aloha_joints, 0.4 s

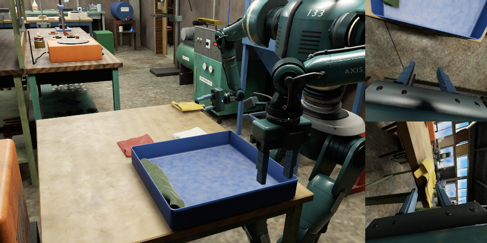R joints -20 75 -88 79 93 100 -92, 129 -541 7, 99 -7 -15, 15 -1 99, 46. L joints 101 62 -112 105 92 -77 -52, 444 313 164, 1 1 -100, -100 8 -1, 57. Torso joints 440. Base. Camera 891 757 518, -43 -83 -37, -89 45 2
[1.765, 1.074, -1.957, 1.831, 1.597, -1.339, -0.914, 0.51, -0.348, 1.316, -1.539, 1.371, 1.620, 1.739, -1.608, 0.42, 0.440, 0.000, 0.000, 0.000]

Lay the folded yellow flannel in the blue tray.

[1.765, 1.074, -1.957, 1.831, 1.597, -1.340, -0.914, 0.51, -0.336, 1.328, -1.532, 1.387, 1.618, 1.714, -1.606, 0.42, 0.440, 0.000, 0.000, 0.000]
